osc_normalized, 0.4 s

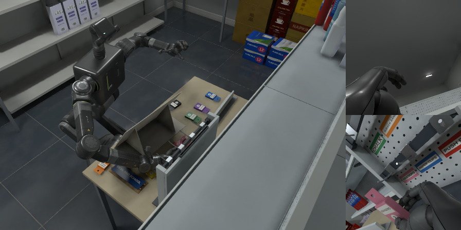R 606 -199 84, 26 96 -8, 96 -26 8, 11, tips 15 31 124, 24 58 125, 6 57 125, -10 43 56, -22 42 51. L 414 308 342, 68 -73 -3, -6 -1 -100, 63, tips 15 -8 124, 24 -86 126, 6 -86 125, -10 -41 66, -22 -39 60. Base. Camera 905 -1061 1279, -26 65 -71, 93 38 0

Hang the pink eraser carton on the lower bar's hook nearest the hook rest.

[0.011, 0.007, -0.010, 0.009, 0.003, -0.004, 1.00, 0.000, 0.000, 0.000, 0.000, 0.000, 0.000, 0.000, 0.000, 0.000, 0.000, 0.000, 0.000, 0.000, 0.000, 0.000, 0.000, 0.000, 0.000, 0.000, 0.000, 0.000, -0.33, 0.000, 0.000, 0.000, 0.000, 0.000, 0.000, 0.000, 0.000, 0.000, 0.000, 0.000, 0.000, 0.000, 0.000, 0.000, 0.000, 0.000, 0.000]
